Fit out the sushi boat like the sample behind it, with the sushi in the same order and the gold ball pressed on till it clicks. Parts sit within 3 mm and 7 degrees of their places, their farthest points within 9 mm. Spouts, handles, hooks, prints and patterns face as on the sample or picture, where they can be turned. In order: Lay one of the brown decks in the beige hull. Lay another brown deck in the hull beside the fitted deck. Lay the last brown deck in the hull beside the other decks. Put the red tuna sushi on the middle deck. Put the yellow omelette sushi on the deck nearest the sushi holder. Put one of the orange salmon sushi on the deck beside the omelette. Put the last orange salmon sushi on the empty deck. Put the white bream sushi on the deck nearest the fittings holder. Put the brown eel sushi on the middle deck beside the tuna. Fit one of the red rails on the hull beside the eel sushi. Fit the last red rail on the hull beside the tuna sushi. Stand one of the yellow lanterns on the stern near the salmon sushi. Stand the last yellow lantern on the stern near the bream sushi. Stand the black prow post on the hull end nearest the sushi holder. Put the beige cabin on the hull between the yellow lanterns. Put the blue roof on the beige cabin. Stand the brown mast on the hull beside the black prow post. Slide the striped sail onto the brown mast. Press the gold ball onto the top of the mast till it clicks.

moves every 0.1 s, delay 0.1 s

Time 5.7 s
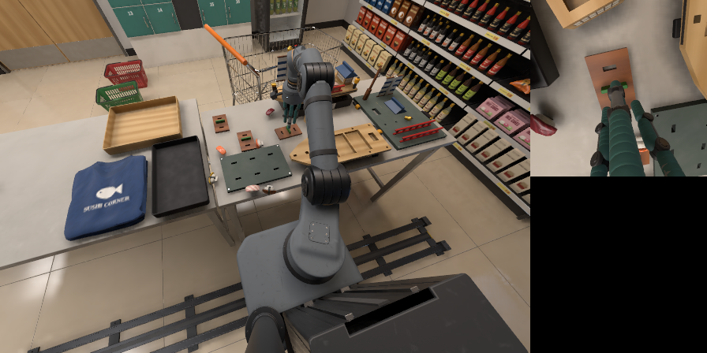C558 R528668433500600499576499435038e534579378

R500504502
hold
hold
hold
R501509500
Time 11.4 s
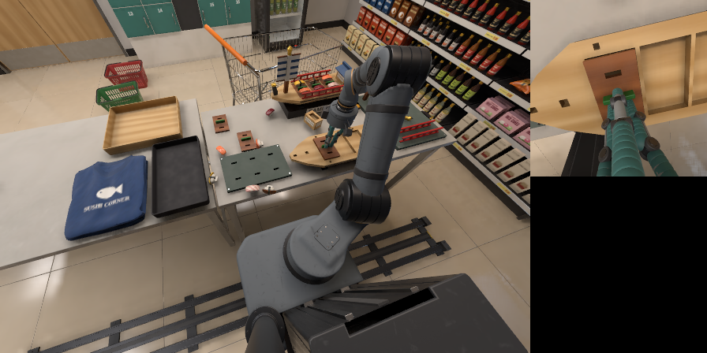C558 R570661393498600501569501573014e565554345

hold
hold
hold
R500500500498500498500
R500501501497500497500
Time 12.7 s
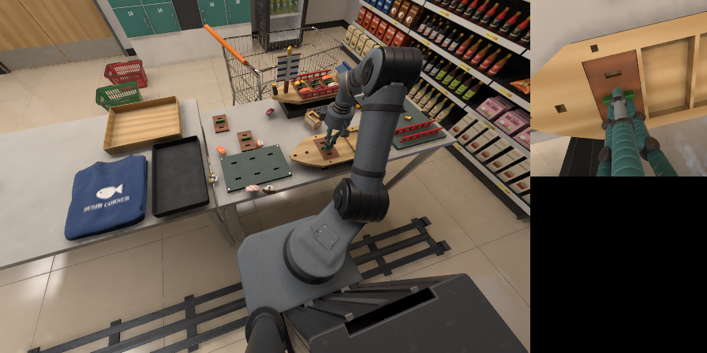C558 R570664394501600498569500572014e564555348

R500507500
R500500501500500500500
hold
R500501500
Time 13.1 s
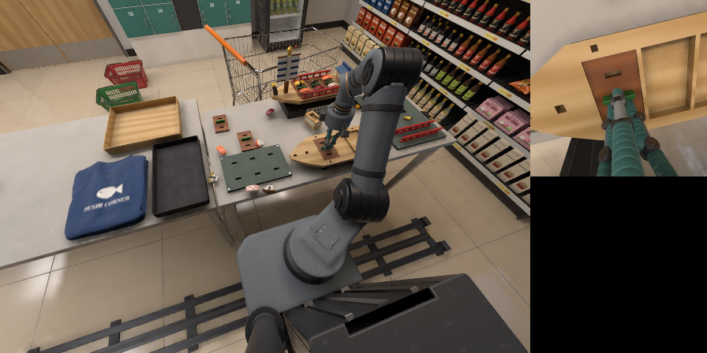C558 R570664394501600499569500572014e564555348

hold
hold
hold
R500501500499500500500
R500502500
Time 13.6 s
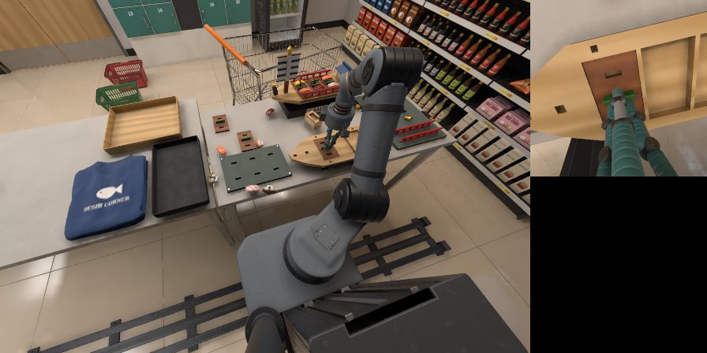C558 R570664394501600498569500572014e564555348

R500504499
R500506499
R500508499
R500500500
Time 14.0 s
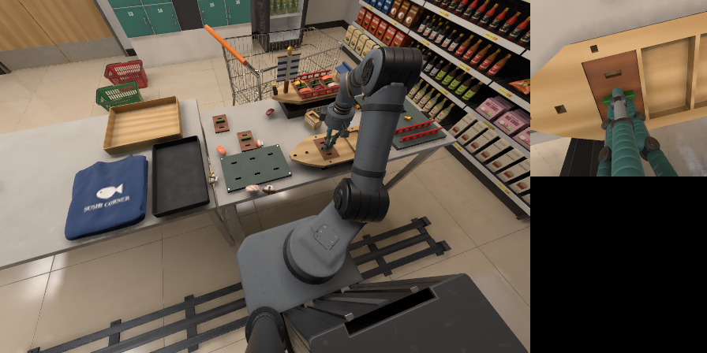C558 R570665394501600499569500572014e565556349

hold
hold
hold
hold
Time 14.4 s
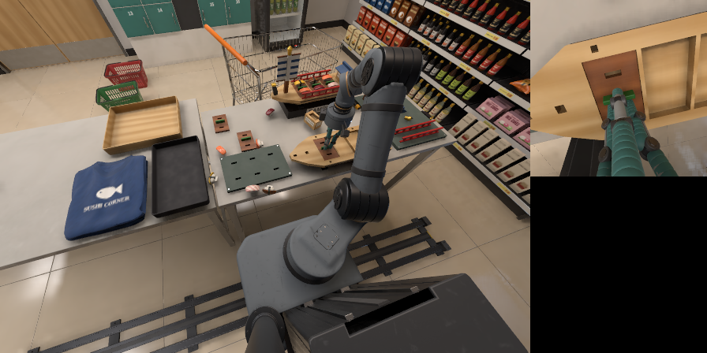C558 R570664394501600498569501572014e564556349

hold
R500496500
R500492500
R500490500
R500490500
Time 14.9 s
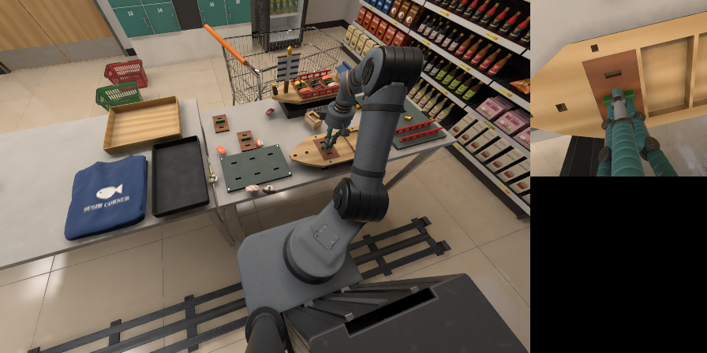C558 R570662394501600498569501572014e564554347

hold
hold
R500500500
hold
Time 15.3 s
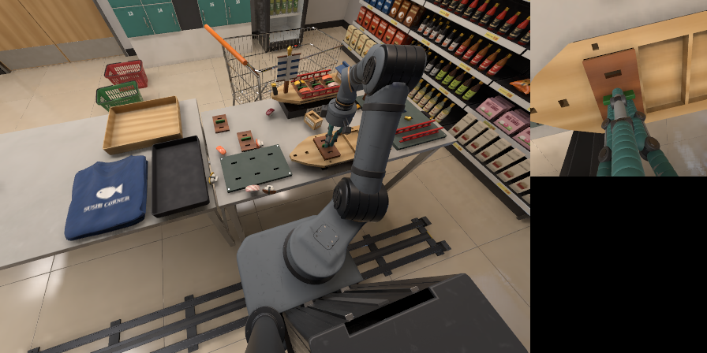C558 R570660393501600498569501572014e564554347

hold
R500502500499500499500
R500504501
R500505501499500499500
R500505500
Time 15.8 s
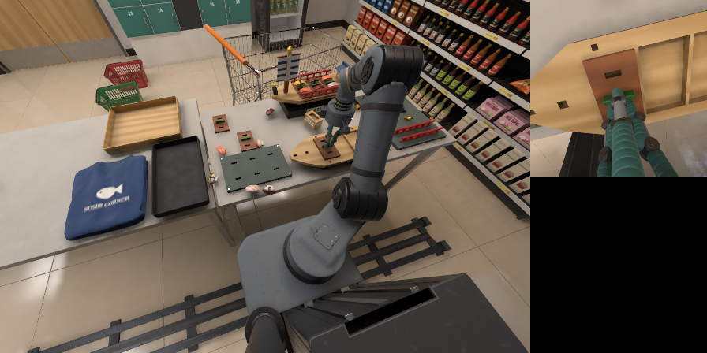C558 R570662394502600496569501572014e564555348

R500505500
R500505500
R500505500
R500505500
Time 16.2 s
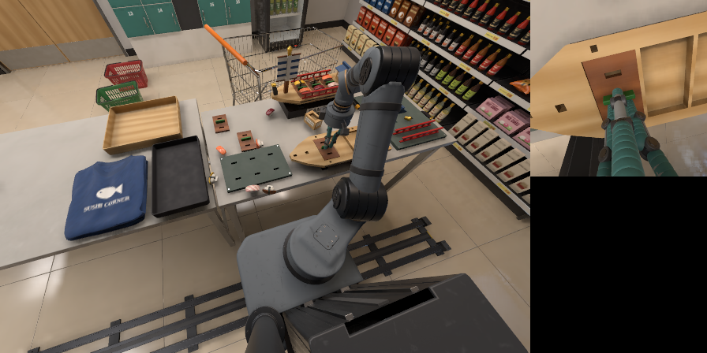C558 R570664394502600496569501572014e564556349

R500504500
R500506500
R499507500
R500500501500500500500
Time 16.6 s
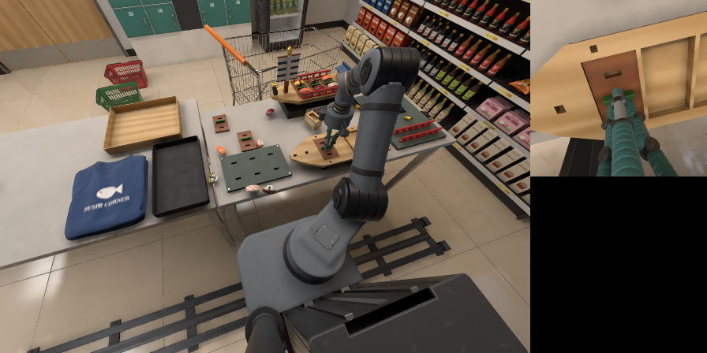C558 R570665394502600497569500572014e564556350

R500500500
hold
hold
hold
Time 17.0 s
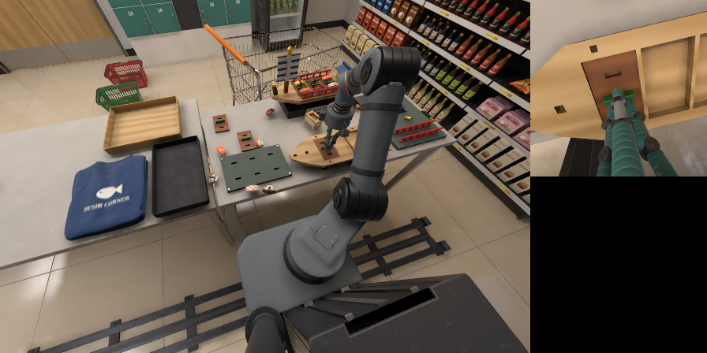C558 R570664394502600497569500572014e564556349

hold
R500501500499500499500
R500503500
R500505500
R500506500
R500500500500500500500
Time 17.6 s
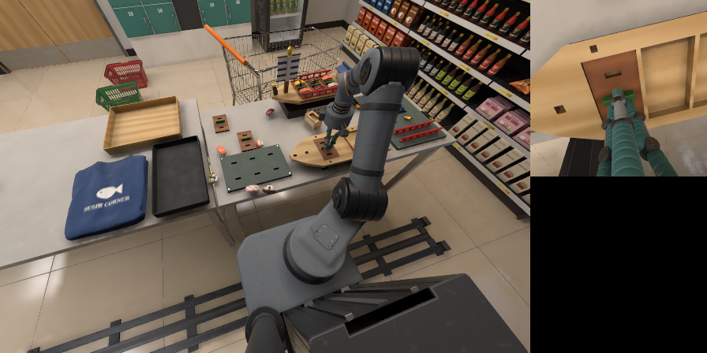C558 R570665394503600497569500572014e564556350

hold
hold
hold
hold
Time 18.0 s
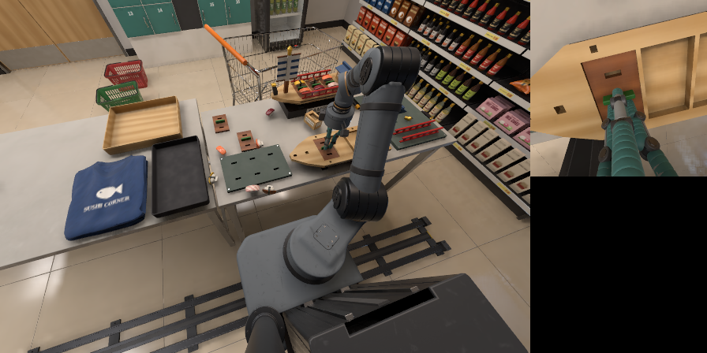C558 R570664394503600497569500572014e564556349

hold
R500496500
R500492500
R500490500
R500491500
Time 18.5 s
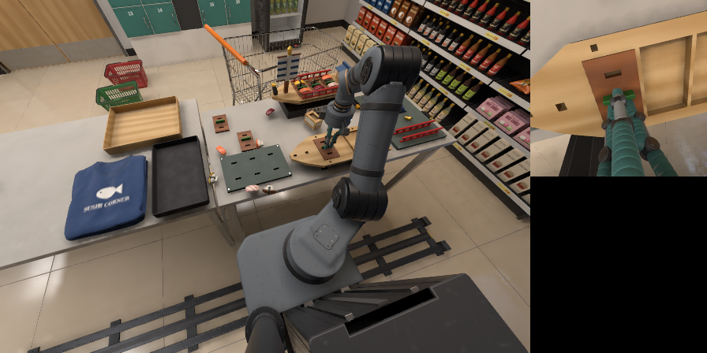C558 R570662394503600497569500572014e563554348

R500495500499500500500
R500498501
hold
hold
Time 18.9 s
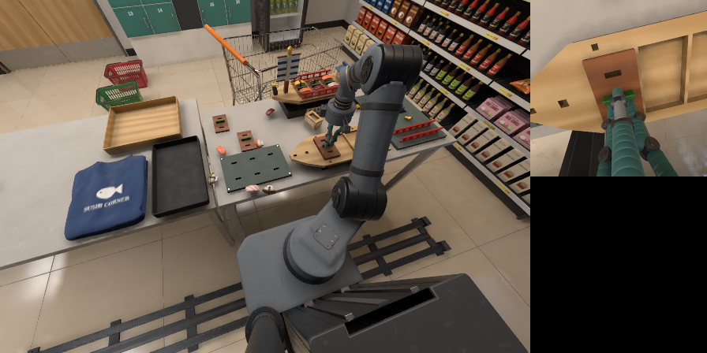C558 R570660394503600496569501572014e563554348

hold
R500502500
R500505500500500499500
R500506500
R499505500
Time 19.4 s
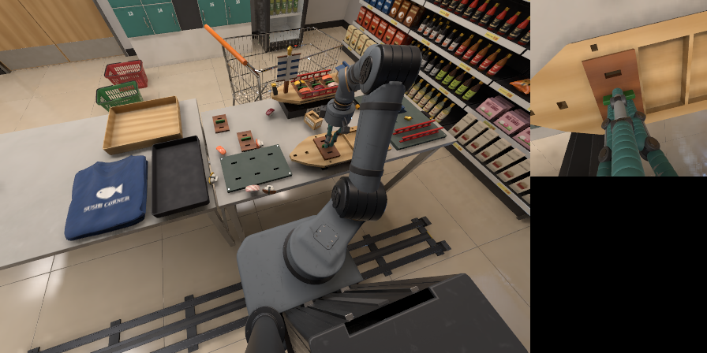C558 R570662394503600496569500572014e563555349

R500504500
R500504500
R500505500
R500505500
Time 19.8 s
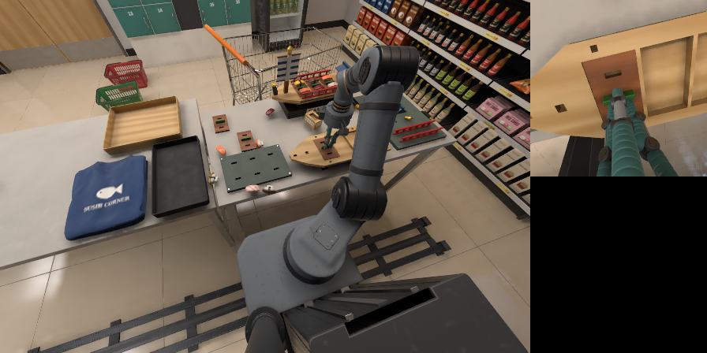C558 R570664394503600496569500572014e563556350

R500505500
R500506500500500500500
R500508500
R500501501
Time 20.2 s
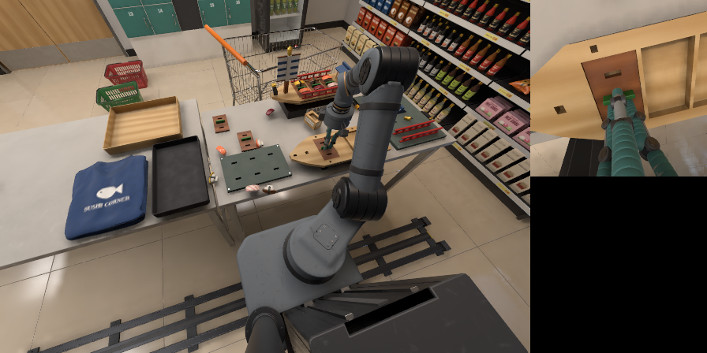C558 R570665394503600497569500572014e564556350

hold
hold
hold
hold
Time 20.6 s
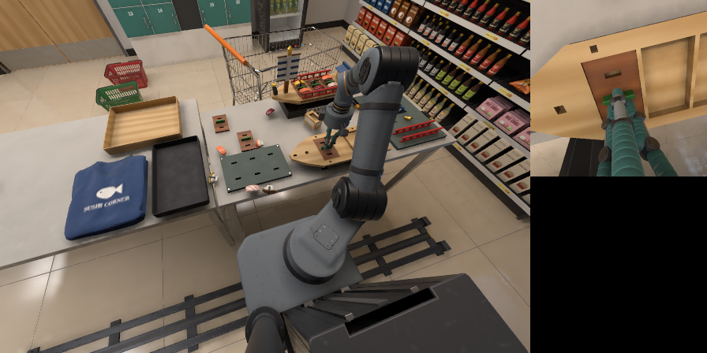C558 R570664394503600497569500572014e563556350

hold
R500501500
R500503500
R500504500
R500506500
R500500501500500500500
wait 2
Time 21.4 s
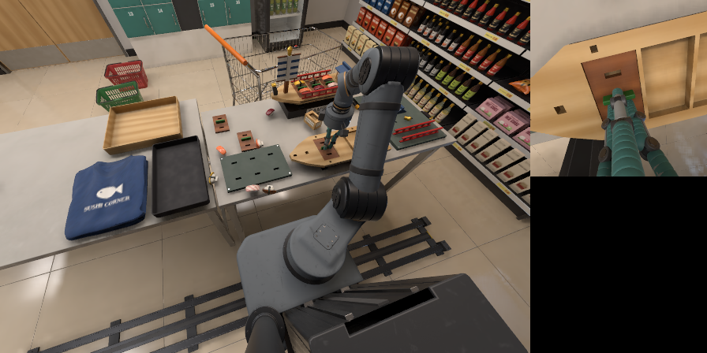C558 R570664394503600497569500572014e563555349

R500501500
hold
hold
R500500500499500500511
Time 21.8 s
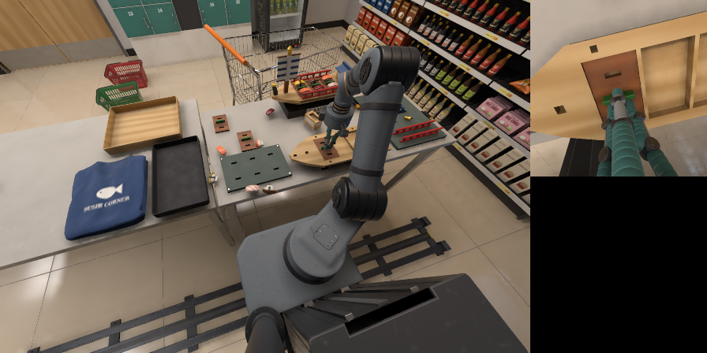C558 R570664394503600498569500572014e563555349

hold
R500501500
hold
R500500500
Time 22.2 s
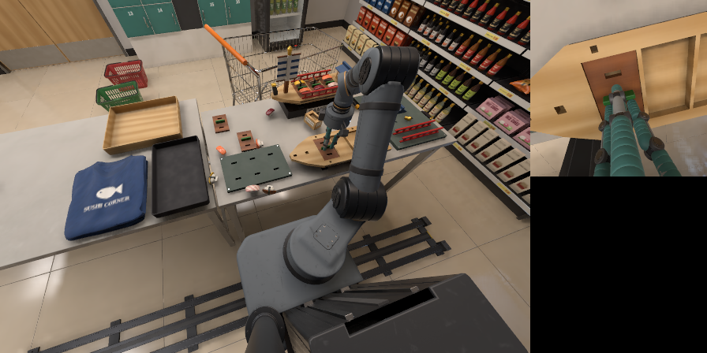C558 R570665394503600497569500572025e563556350

R500493500
R500483500
R494478502500502499500
R484480505500505499512
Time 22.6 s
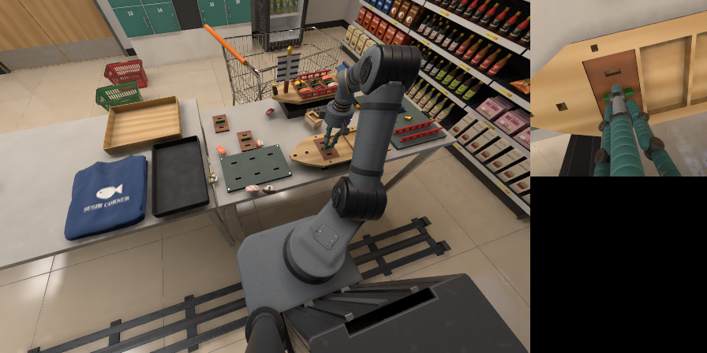C558 R570660394503600497569500572025e562553347

R470486509500509500500
R458491512500513500500
R452496514501516500500
R450502514501516500500
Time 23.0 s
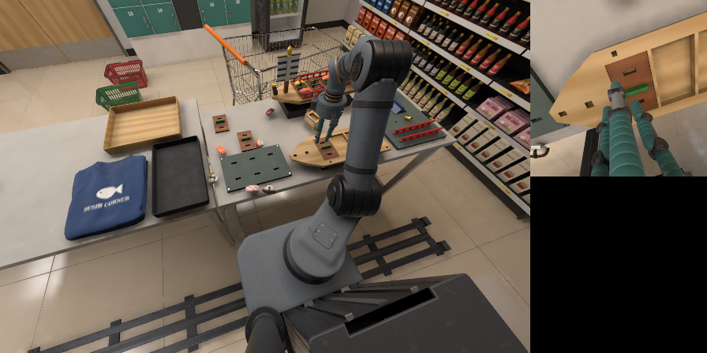C558 R552654399503600497582499557037e552552350

R450506513501516501500
R450508513500516501500
R451508514501516501500
R451508513501516500500
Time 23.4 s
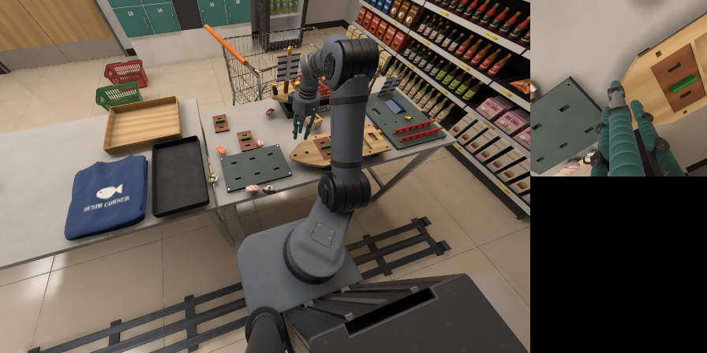C558 R530657405502600497594500535037e539556356

R450508513501516500500
R450508514501516501500
R451508514501516501500
R451508513501516501500
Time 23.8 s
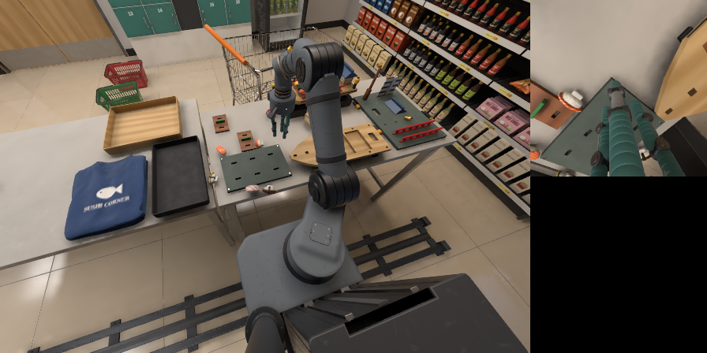C558 R508661410501600497599499511037e525561363

R451509513502516500500
R451510513502515500500
R454511512501514501500
R459511511501513501500
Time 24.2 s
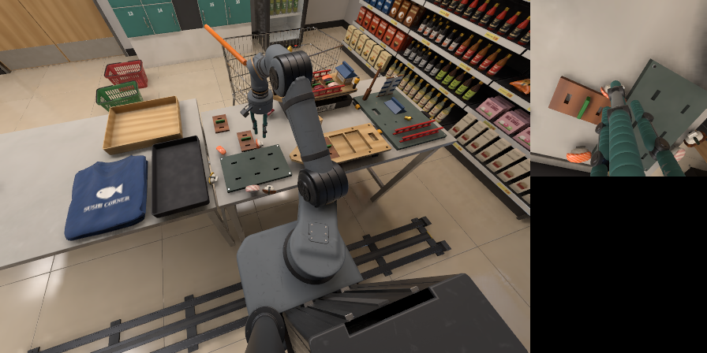C558 R489664415501600498600499490037e510570368

R466510510501511500500
R473509508501509500500
R483506505501506501500
R494503502
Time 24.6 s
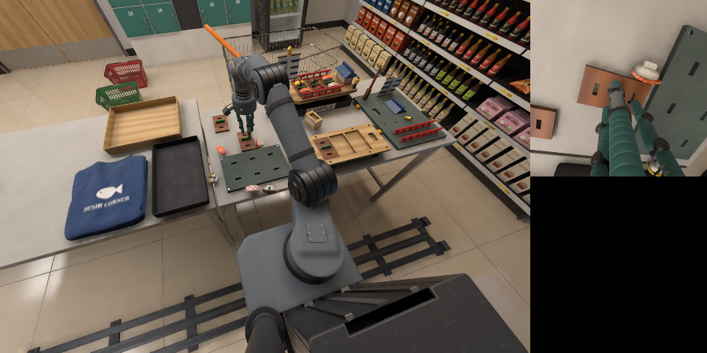C558 R475669419500600498596499474037e501577371

hold
hold
R499501500
R499509499501499500500
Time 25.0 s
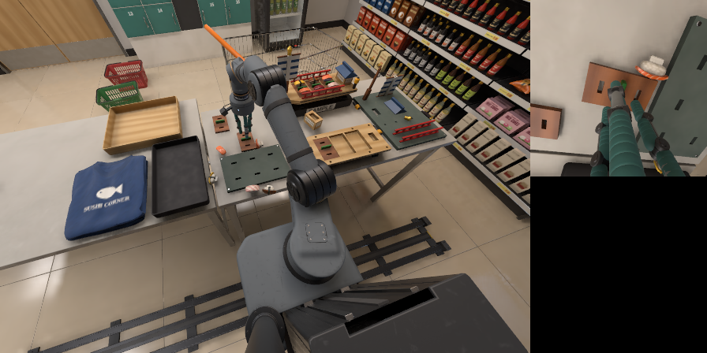C558 R475669419500600498596500474037e501577371

R499517498502499500500e503506499
R499519498e503509500
R500515500e501507501
R500509500500499501500e500502502
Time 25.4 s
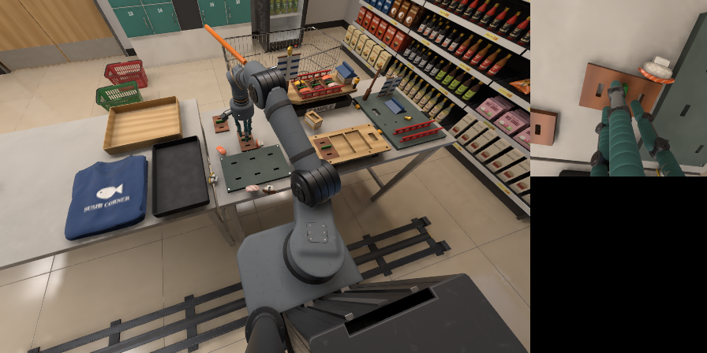C558 R474676419500600500597500474037e501580371

hold
R500499500500500500500
R500499500500500500463
hold
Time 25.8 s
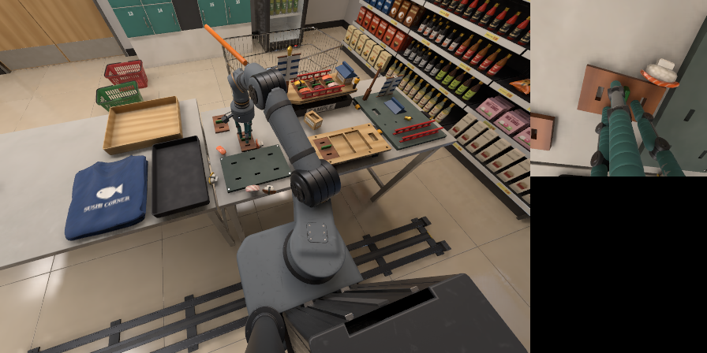C558 R474677419499600500597501475037e501580372

hold
hold
hold
hold
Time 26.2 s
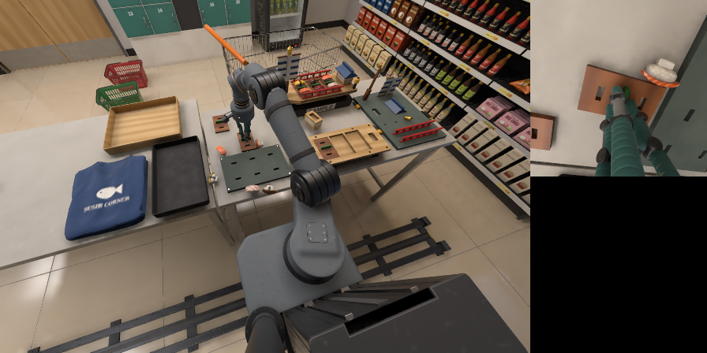C558 R474677419499600500597501475015e501580372

hold
hold
hold
hold
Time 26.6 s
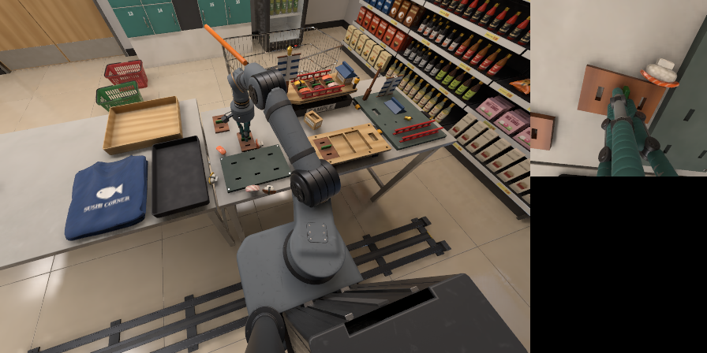C558 R474677419499600500597501475014e501580372

R500499500
R500493500
R500487500
R500485500
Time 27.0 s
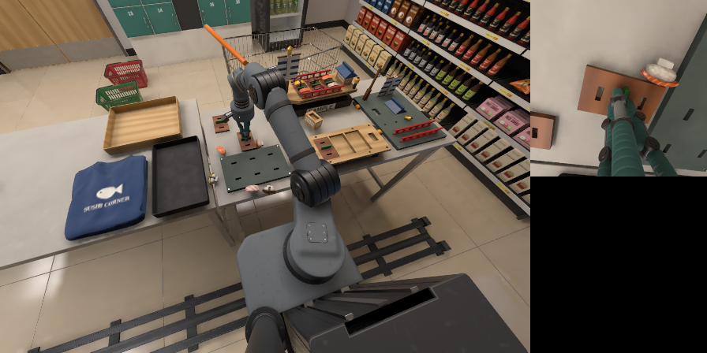C558 R474675419499600500597501475014e501579371

R500487500
R500492500
hold
hold
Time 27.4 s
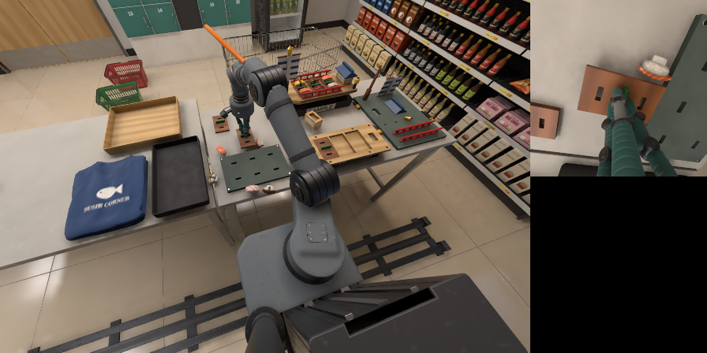C558 R474670419499600500597501475014e501577370

hold
R501491491
R505481481
R515473476
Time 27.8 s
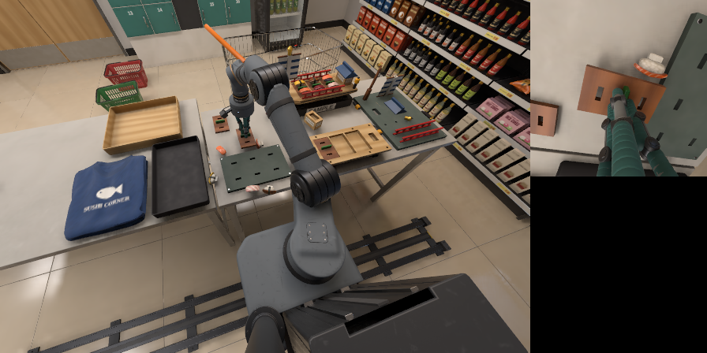C558 R475667415499600501597501475014e503572367

R527471477
R539475486
R548481494
R551484499
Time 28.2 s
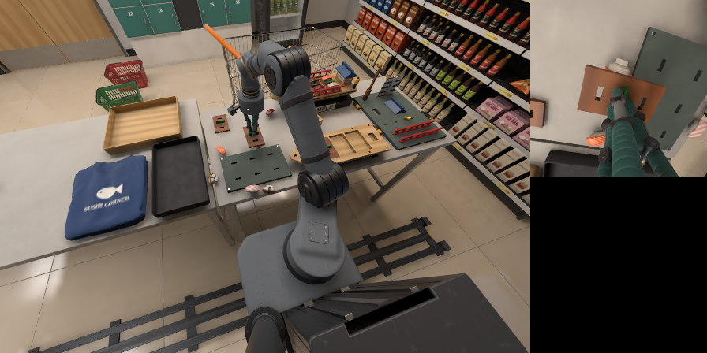C558 R494655408499600501597502475014e516559359

R551485500
R551485500
R551485500
R550485500
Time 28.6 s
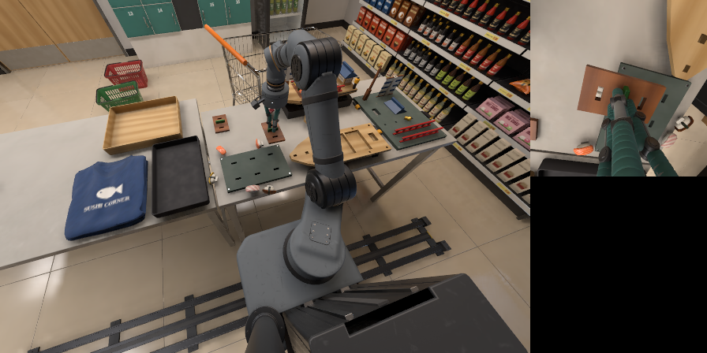C558 R513649408498600500597502475014e530554356

R550485500
R550485500
R550486500e529499495
R551488500499500499500
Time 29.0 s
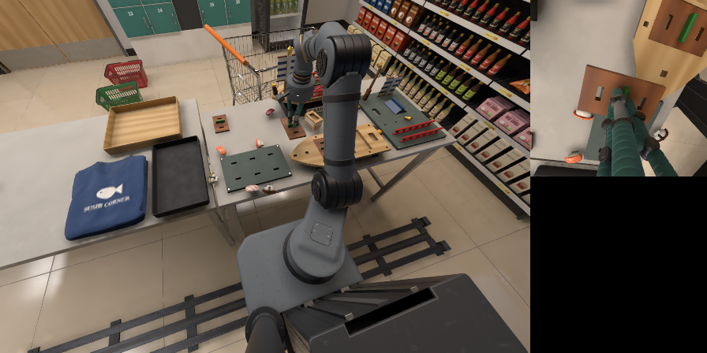C558 R535643408499600500597501475014e543552353

R552493501
R550503502
R549513502
R546521503
